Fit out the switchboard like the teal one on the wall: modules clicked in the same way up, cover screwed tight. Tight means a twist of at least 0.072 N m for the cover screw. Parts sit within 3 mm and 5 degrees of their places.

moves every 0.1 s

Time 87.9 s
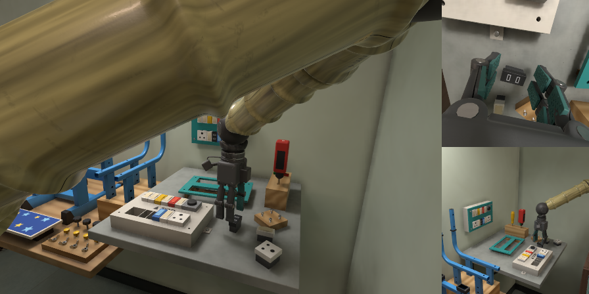C514 R507584399499600501547500588058e533472294

R499513500
R499505500
hold
hold
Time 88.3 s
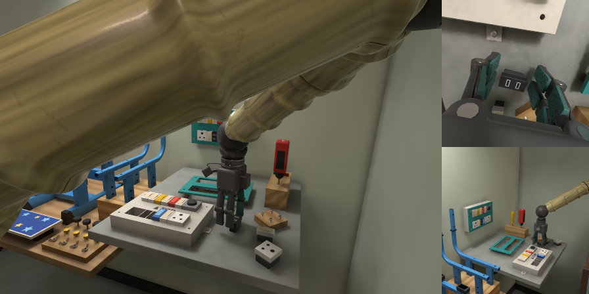C514 R507587399499600501547499588058e533473296

R500500500500500499478
hold
R499499500500500500500
Re502505498
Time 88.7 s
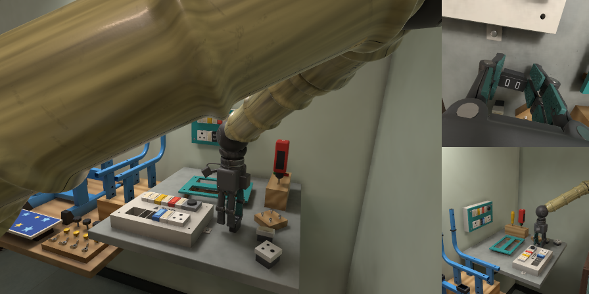C514 R507587399500600501547499588044e533473296

hold
hold
R499500501500500500490
hold
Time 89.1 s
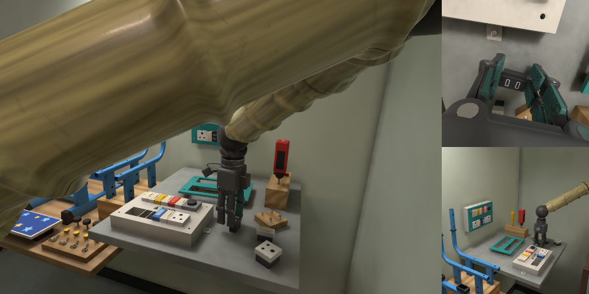C514 R507587399500600501547499588044e533474295

hold
hold
R500499500
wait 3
R499483500
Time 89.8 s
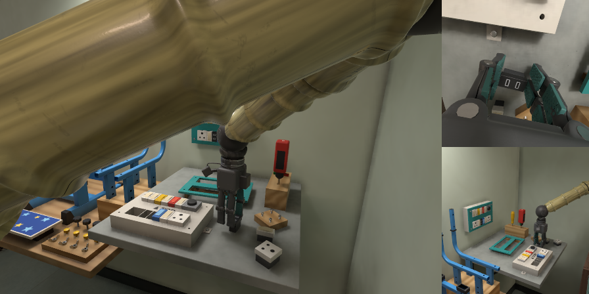C514 R507587399500600501547499588044e533474295

R496466500
R480456500500499500500e491482491
R463459499499497500500e489479498
R448474500499496500500e487478511
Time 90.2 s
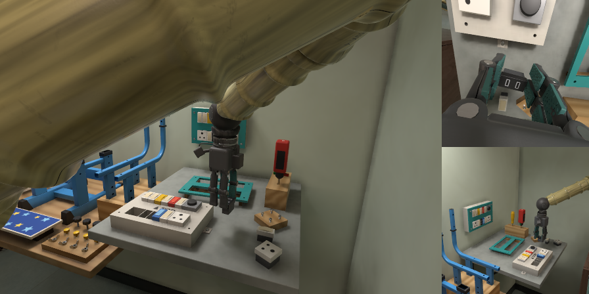C514 R502573399500600501546499589044e530467292

R438490500500495500500e487480522
R433499500500495500500e486481529
R433500500500495501500e484481533
R433502499500495501500e482482536
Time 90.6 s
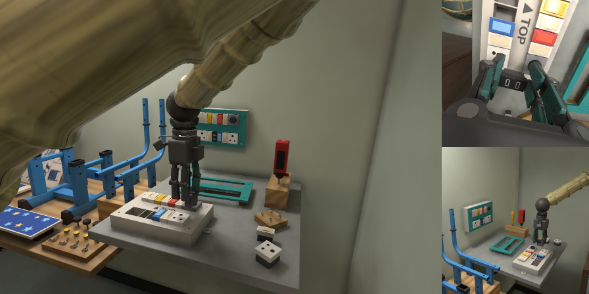C514 R473568399500600501539499592044e523458303

R436504499500495501500e480483538
R449508499500496501500e483489534
R464511500500497501500e489495527
R482508499e495500515
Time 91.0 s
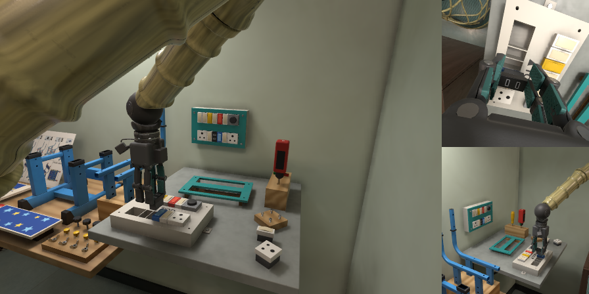C514 R452571398501600501534499594044e515452318

Re500501504
hold
hold
hold
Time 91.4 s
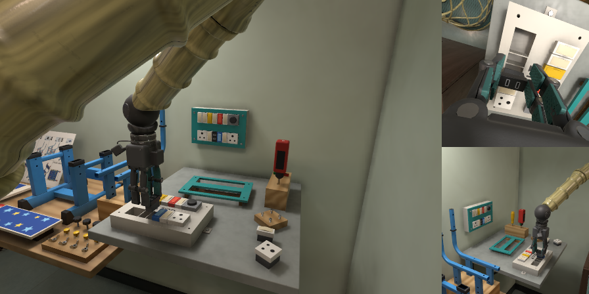C514 R449572398500600501533499594044e515452319

hold
R499505501
R499510501
R500513501
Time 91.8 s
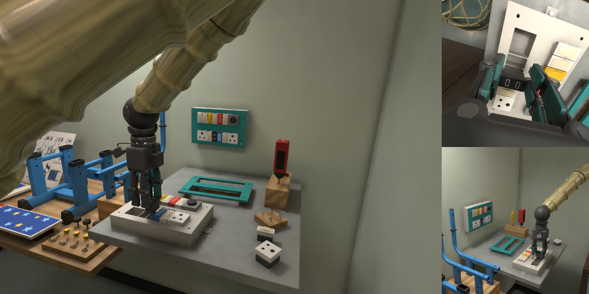C514 R449574398500600501533499594044e515452321

R500513500
R499514499
R499515500
R500516500
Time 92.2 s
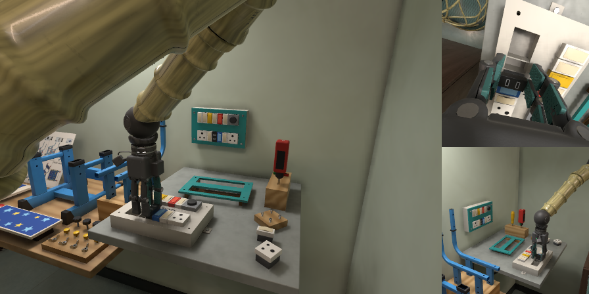C514 R449579398500600501533499594044e515454325

R500517500e503509509
R500515500e504509507
hold
R500506500
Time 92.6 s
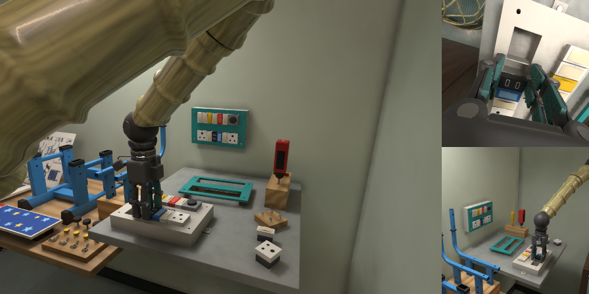C514 R449582399501600501533499594044e515455326

R500502500
R500501500
hold
R500500500
hold
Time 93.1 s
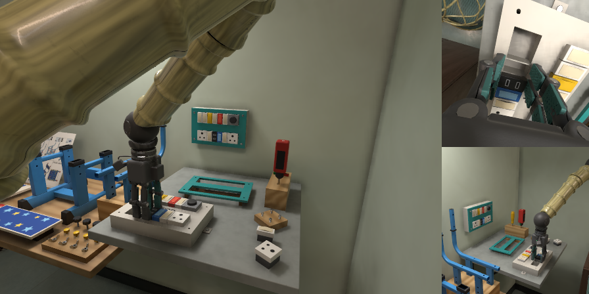C514 R449582399500600501533499594044e515455326

R500500500500500501510
hold
hold
hold
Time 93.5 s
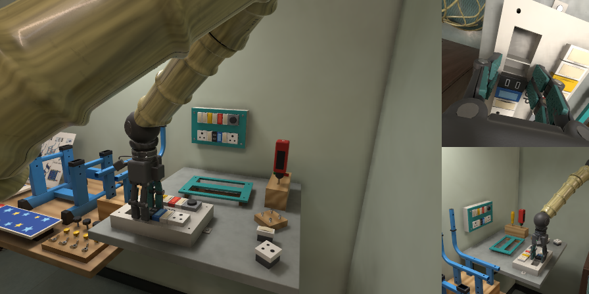C514 R449582399499600501533499594054e515455325

R500498500
R501486500500501500500
R506474499500504500504
R526476496500515500500e507496466
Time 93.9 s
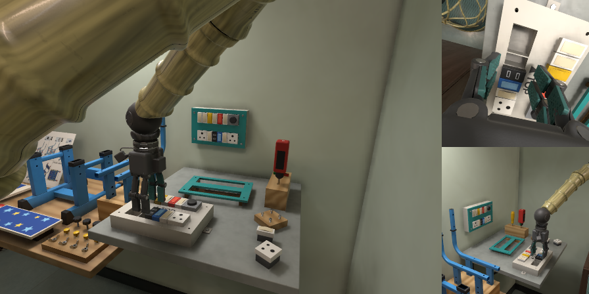C514 R452575398499600501538499593058e515453321

R546486494499526500500e513503459
R558495493499532500500e514506458
R560499493500533500500e512506461
R560500493500534499500e510506464
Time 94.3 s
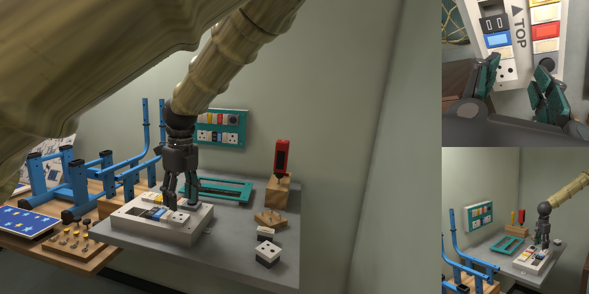C514 R476573395499600501575501566058e521455303

R560500493500534499500e507505468
R561500493500534499500e505505471
R560500493499533499500e505505475
R560500492499534499500e503505479
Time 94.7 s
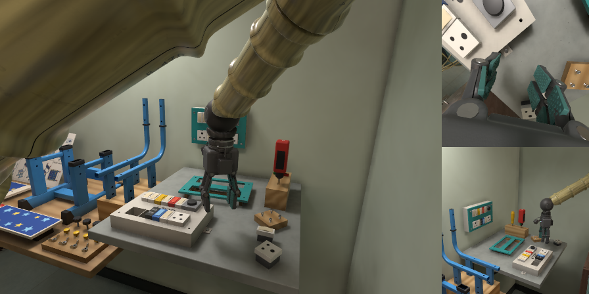C514 R502573392499600501598501521058e525458289

R560501493499534499500e502503483
R559503493500533499500e502504486
R556506494500531499500e503504491
R543510495500524498500e503505498
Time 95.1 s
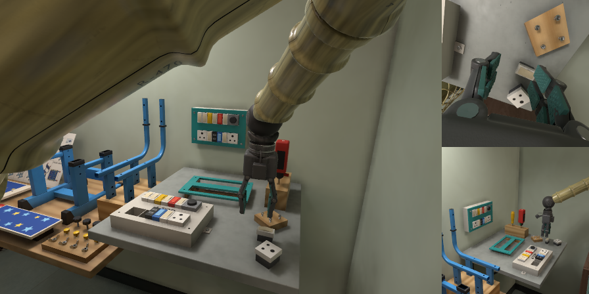C514 R526575389498600501597502475058e526461283

R527513497499515498500
R513510499499508499500
R504503500
hold
